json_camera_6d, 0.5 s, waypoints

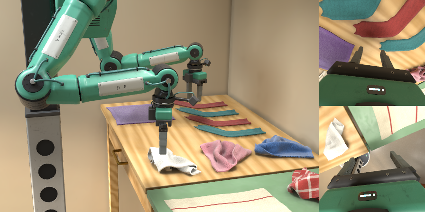R 10 114 1438, -2 95 30, 1 30 -95, 110. L 155 -38 2085, 0 96 29, 60 23 -76, 54. Base. Camera 846, 0 -95 -30
{"right": {"position": [0.010, 0.114, 1.438], "rotation": [1.000, 0.020, 0.017, 0.011, 0.297, -0.955], "gripper": 0.110}, "left": {"position": [0.155, -0.038, 2.085], "rotation": [0.798, -0.179, 0.575, 0.603, 0.233, -0.763], "gripper": 0.054}, "base": [0.000, 0.000, 0.000]}

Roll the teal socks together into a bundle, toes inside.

{"right": {"position": [0.010, 0.114, 1.438], "rotation": [1.000, 0.020, 0.017, 0.011, 0.297, -0.955], "gripper": 0.110}, "left": {"position": [0.192, 0.050, 2.038], "rotation": [0.636, -0.230, 0.737, 0.772, 0.184, -0.609], "gripper": 0.040}, "base": [0.000, 0.000, 0.000]}
